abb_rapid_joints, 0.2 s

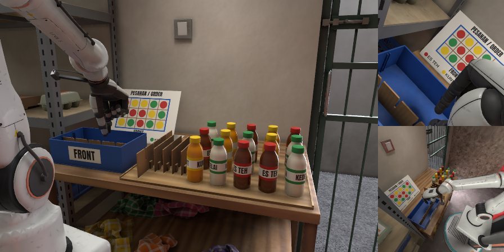R joints -20 -13 130 -1 27 -15, 506 198 126, 5 2 -100, 91 40 5, 2, tips 21 50 176, 22 83 179, 9 63 104, -14 57 93, -30 56 84. Torso joints 385. Camera -200 -496 379, 86 45 -25, 46 -89 0
MoveAbsJ [-20.3,-13.3,129.7,-1.0,27.4,-15.0], vmax, fine, tool0;
g_MoveTo 2.0;
Set_thumb [21.0,49.7,176.5];
Set_index [22.3,83.2,178.5];
Set_middle [9.2,62.7,103.7];
Set_ring [-13.9,57.4,93.1];
Set_little [-30.4,55.8,84.2];
Set_torso [384.9];

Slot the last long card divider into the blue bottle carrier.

MoveAbsJ [-15.3,-11.9,128.3,13.7,31.0,-39.0], vmax, fine, tool0;
g_MoveTo 1.8;
Set_thumb [20.9,49.1,176.5];
Set_index [22.2,84.2,178.6];
Set_middle [9.2,61.8,105.3];
Set_ring [-13.9,57.5,93.4];
Set_little [-30.5,56.0,83.7];
